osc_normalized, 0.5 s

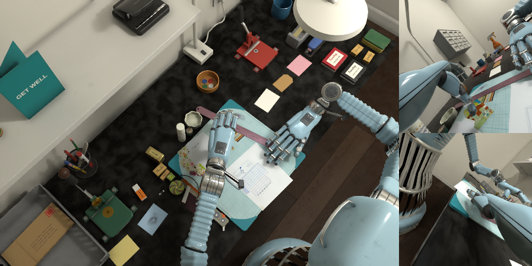R 392 -334 739, 0 7 -100, 9 99 7, 54, tips 57 141 61, 29 204 87, 5 218 92, -20 206 88, -44 176 77. L 585 -186 826, 22 -40 -89, -42 78 -46, 92, tips 16 -35 127, 25 -143 127, 7 -143 127, -11 -144 123, -27 -147 106. Camera 328 245 1958, 27 -29 -92, -75 -66 -1

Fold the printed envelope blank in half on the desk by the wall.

[0.001, 0.000, -0.003, 0.000, 0.000, 0.000, 0.01, 0.000, 0.000, 0.000, 0.000, 0.000, 0.000, 0.000, 0.000, 0.000, 0.000, 0.000, 0.000, 0.000, 0.000, 0.000, -0.656, 0.222, 0.004, 0.010, 0.004, -0.428, -0.72, 0.000, 0.000, 0.000, 0.000, 0.000, 0.000, 0.000, 0.000, 0.000, 0.000, 0.000, 0.000, 0.000, 0.000, 0.000]
